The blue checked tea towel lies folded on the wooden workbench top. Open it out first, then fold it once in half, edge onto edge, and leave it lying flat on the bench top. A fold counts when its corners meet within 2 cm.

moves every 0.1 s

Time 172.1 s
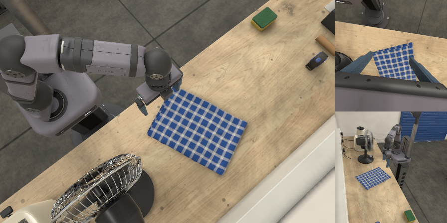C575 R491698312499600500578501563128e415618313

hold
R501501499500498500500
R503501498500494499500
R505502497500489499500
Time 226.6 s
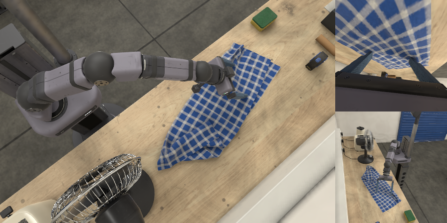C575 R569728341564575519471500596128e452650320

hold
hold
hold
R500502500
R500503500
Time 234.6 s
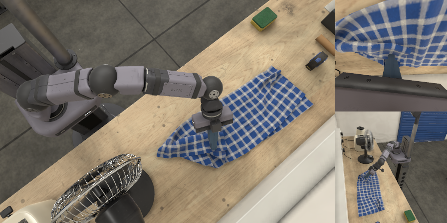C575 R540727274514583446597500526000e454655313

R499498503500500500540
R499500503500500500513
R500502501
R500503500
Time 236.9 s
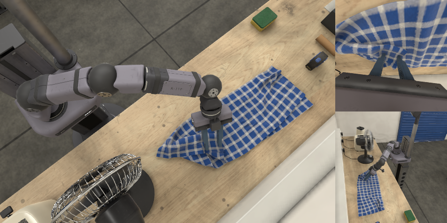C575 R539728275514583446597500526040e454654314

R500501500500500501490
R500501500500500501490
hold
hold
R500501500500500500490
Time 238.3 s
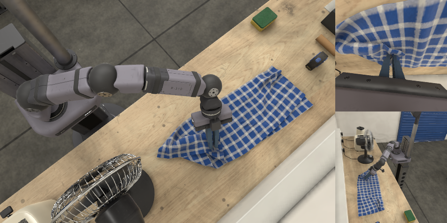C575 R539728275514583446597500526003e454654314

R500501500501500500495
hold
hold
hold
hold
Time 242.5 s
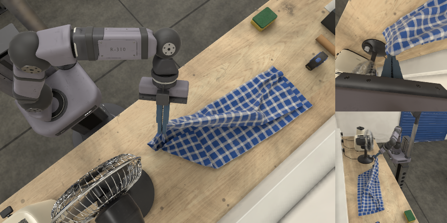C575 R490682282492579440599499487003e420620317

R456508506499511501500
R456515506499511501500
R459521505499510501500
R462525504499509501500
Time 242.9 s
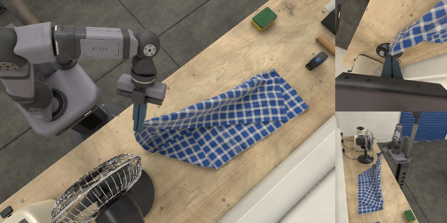C575 R473687284484578440596499473003e409616317

R465529504500509501500
R467532504500508500500
R469534504500508500500
R470535504500507500500
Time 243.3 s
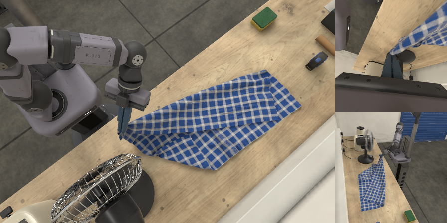C575 R456702286475577442592499460003e405615316

R472536504500507501500
R474537503500506501500
R477538503500506500500
R480537503500505500500
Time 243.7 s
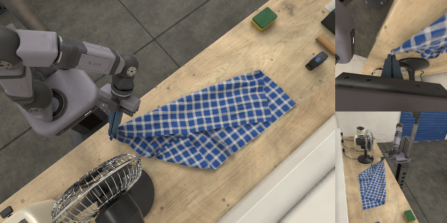C575 R446716287470577443588500453003e408616317

R484529502500504500500
R489520501
R494510501500501500500
hold
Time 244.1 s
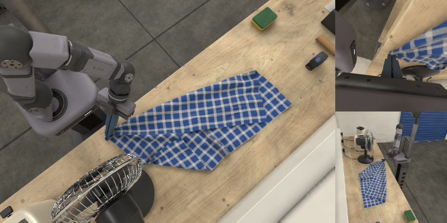C575 R440727288467576444586499449003e412617318

hold
hold
hold
R497498506500504501500
R493497514499508501500
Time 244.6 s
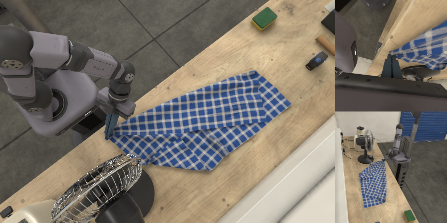C575 R439727289466576445585500447003e412617318

R489496519499510502500
R487497522499511502500
R486500523499512502500
R487503523499512501500
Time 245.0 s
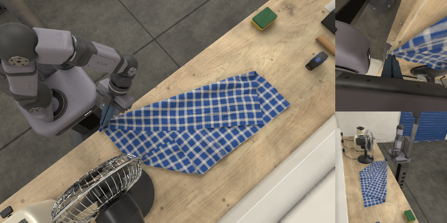C575 R434726298456574449575500434003e414618321

R489503519500509501500
R492503513500507501500
R495502506
R499501502
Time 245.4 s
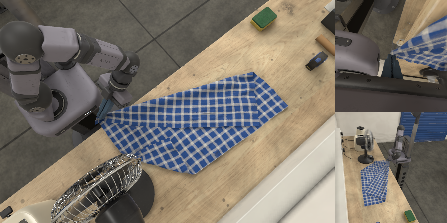C575 R431727304450573454568500427003e416619322

hold
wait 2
R500500500500500500534
hold
hold
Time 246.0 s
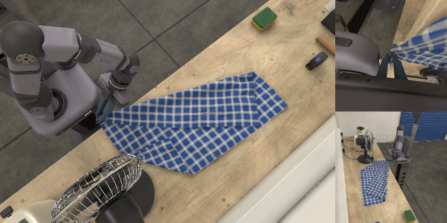C575 R431727304450573454568500427032e416619322

hold
hold
hold
R500498500
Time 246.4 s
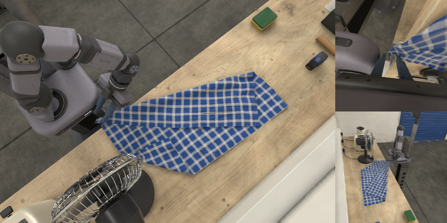C575 R431727304450573454568500427037e416619322

R504491503
R511484506501498499514
R526480506503491498500
R541479504505483496500
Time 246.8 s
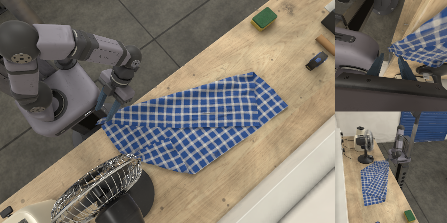C575 R436721306454575453572501431051e414618322

R551481503507477495500
R555484501509474494500
R558485500509473494500
R558486500508473496500
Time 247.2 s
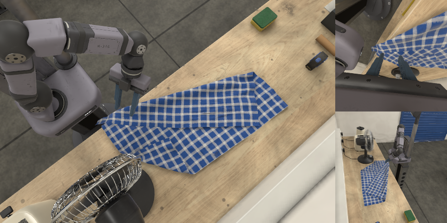C575 R460713307478584450592501461051e411617321

R558489501508473497500
R558491501507473498500
R558492500506472499500
R558493500505472499500
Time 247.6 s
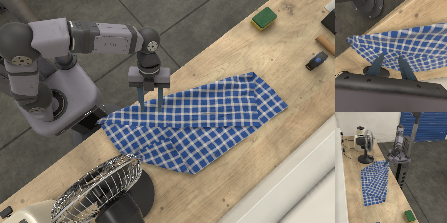C575 R485709307499590456600501501051e416619321

R558495501503472499500
R558497501502472499500
R558500501500473499500
R558501500499473498500
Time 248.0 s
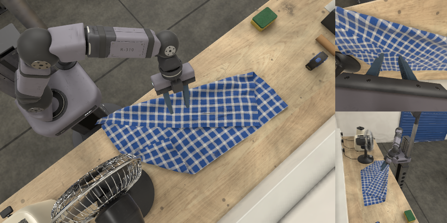C575 R507708307515591462593500537051e426624320

R559503500498472498500
R558505501497472497500
R558508501496473495500
R558509502495473493500
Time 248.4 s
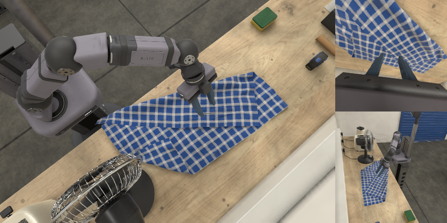C575 R532709307532589468571500571051e437632320

R558511501495473492500
R557513501496472491500
R557515501497472489500
R555516501497473488500
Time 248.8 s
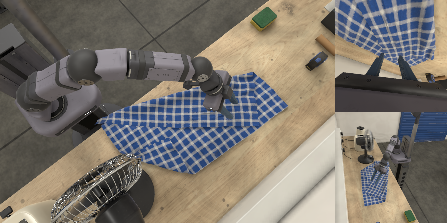C575 R557714307552583480536499593051e446642316

R550516501497476489500
R544515500498479490500
R531515500499485492500
R518515500500492495500
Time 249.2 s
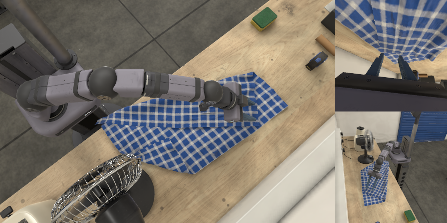C575 R578721307567574497503500600051e455656311

R509515501501497498500
R505514502
R503509501
hold
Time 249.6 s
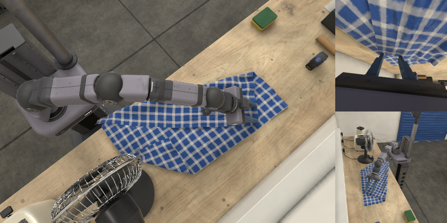C575 R581726307570572501499500600051e457661310

hold
hold
R500501500
R500503500
R500505500
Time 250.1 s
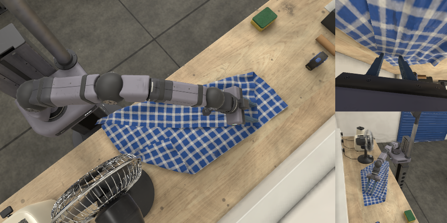C575 R582727307570572501499500600051e457661310

R500505500
hold
R499501500
R500502500
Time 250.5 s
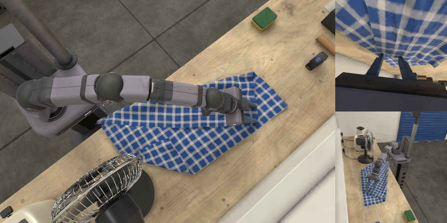C575 R581728307570572501499500600051e457661310

hold
hold
R500502500500500500490
hold
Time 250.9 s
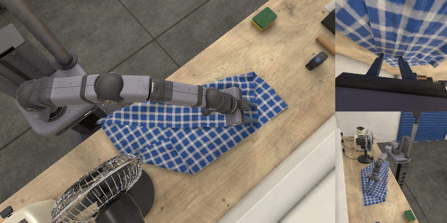C575 R582728307570571501499500600041e457661310

hold
hold
R499502500500499501490
hold
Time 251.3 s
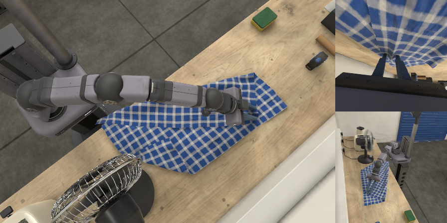C575 R581728307570572501498500600031e457661310

R500501500500500501490
R500502500500500500490
R500502501500500500500
hold
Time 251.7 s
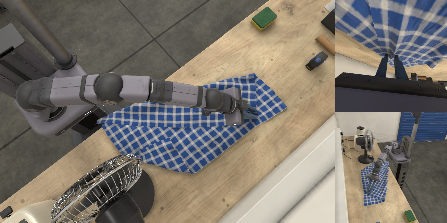C575 R581728307570572501498500600021e457661310

R500502501500500501490
R500501500500500500490
R500501500500500500494
R500502500500500500494
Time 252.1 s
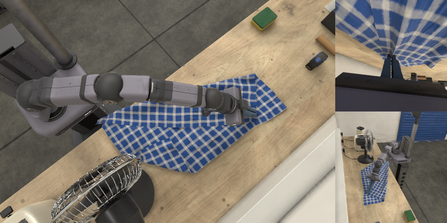C575 R581728307570572501498500600003e457661310

hold
hold
hold
R500501500
hold
hold
hold
hold
hold
hold
hold
R500502500
hold
hold
hold
R500501500
hold
hold
hold
hold
hold
hold
hold
hold
hold
hold
hold
R500502500
hold
hold
hold
R500501500
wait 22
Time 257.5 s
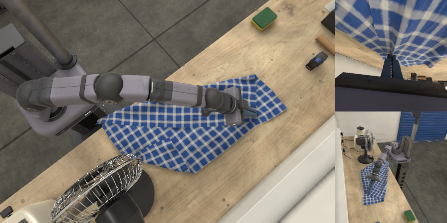C575 R581728307570571501498500600003e457661310

R499495502499498501500
R498489503498496501500
R497482504497495500500
R495481505496494500500
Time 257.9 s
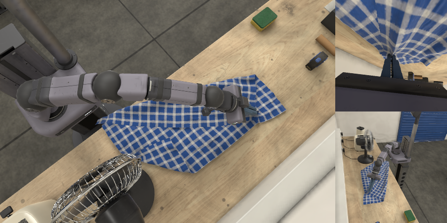C575 R580723308569572503492504600003e456659310

R497482505496494500500
R498488503498496501500
R499494501499498500500
hold
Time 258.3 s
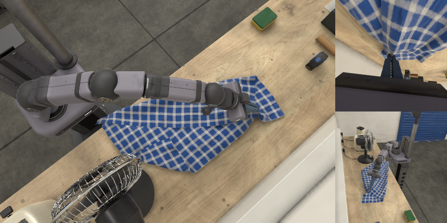C575 R579719309569572504487507599003e455656310

R500500500500500500500
hold
hold
hold
hold
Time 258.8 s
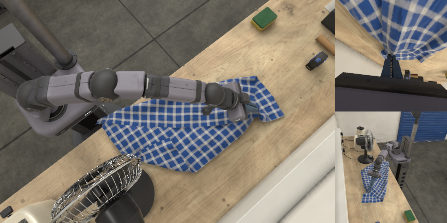C575 R579719309569572504487507599003e455656310

R503507496504506500500
R505514491507511500500
R507518489505509499500
R507517490
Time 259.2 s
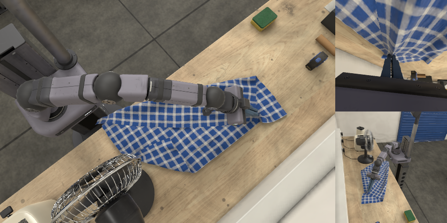C575 R581725306569572501498500600003e457660310

R504513493
R503508496
R502504498500500500500
R500502499500500501514
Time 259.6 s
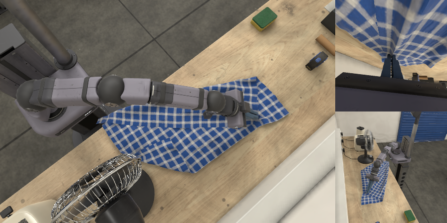C575 R583728304570572501499500600003e458664309

R500500500
R500500500500500500500
hold
hold
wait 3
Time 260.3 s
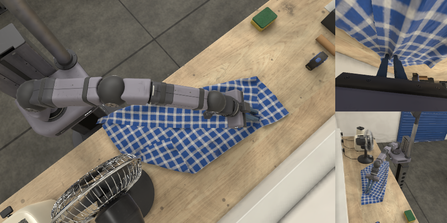C575 R583728304569572501499500600017e458664309

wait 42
R501499500
hold
R501498500
R501495500
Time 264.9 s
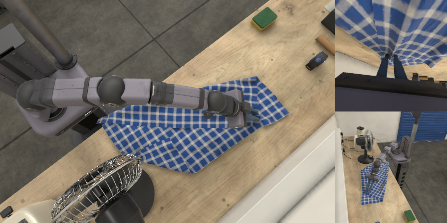C575 R583728304569572501499500600017e458665309

R502492500
R501494500
R500498500
hold
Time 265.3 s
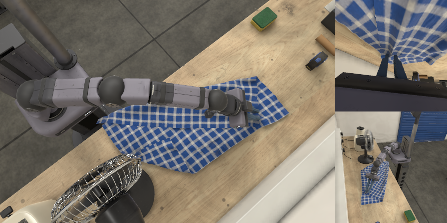C575 R583725304569572501499500600017e458665309

R500500500500500500483
R501500501
hold
hold
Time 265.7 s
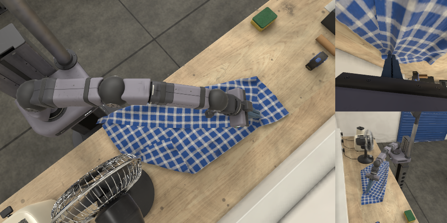C575 R584725304569572501499500600002e459665309

hold
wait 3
R495493507498496500500
R490486515495492499500
R486479522493489499500
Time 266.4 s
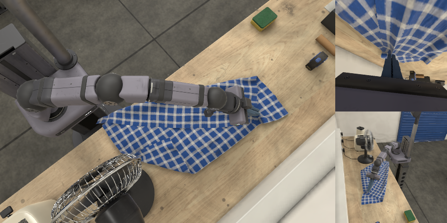C575 R582723306569572502495502600002e457660310

R484477527492486500500
R483477530491485500500
R482478530490485500500
R483478531490485500500
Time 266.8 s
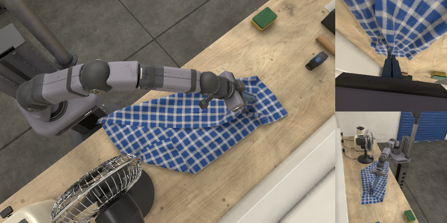C575 R574712320569572508472517595002e450647314

R484480531491484499500
R484484531491484499500
R484487531491484499500
R485489532490485499500
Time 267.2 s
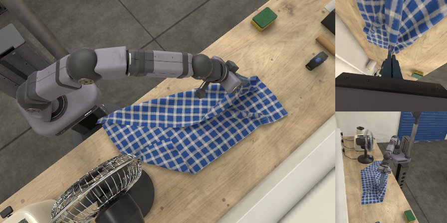C575 R568705333568572514451530582002e444640318

R486492532491485499500
R487496532491484498500
R488500532491484498500
R489504533491485498500
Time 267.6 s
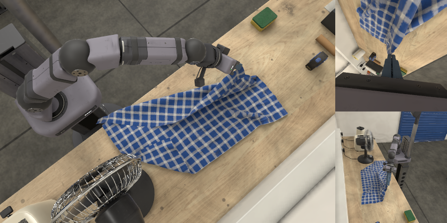C575 R563703346566573518437541566002e441636322

R489507533491485498500
R490510533491484497500
R491512533492484497500
R491516534492484497500
